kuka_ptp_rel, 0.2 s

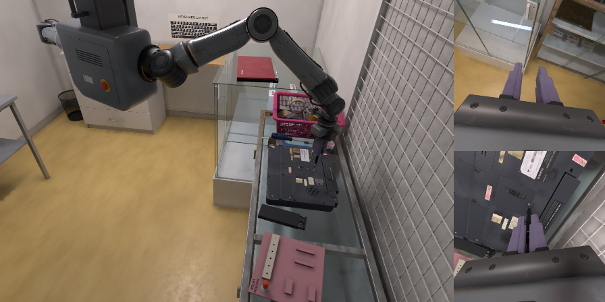R joints -47 137 -56 78 27 40 -105, 294 -757 1088, 0 0 -100, 86 -52 0, 9. L joints 60 83 -64 123 -43 9 -105, 477 259 1165, 43 -61 -67, -82 -57 0, 26. Torso joints 545. Base. Camera -663 -917 1758, 68 42 -60, 53 -84 2

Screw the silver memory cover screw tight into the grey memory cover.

R: PTP_REL {A1 0.78, A2 -0.52, A3 0.94, A4 0.44, A5 -2.32, A6 -0.04, A7 3.87}
R: GRIP(0.3)
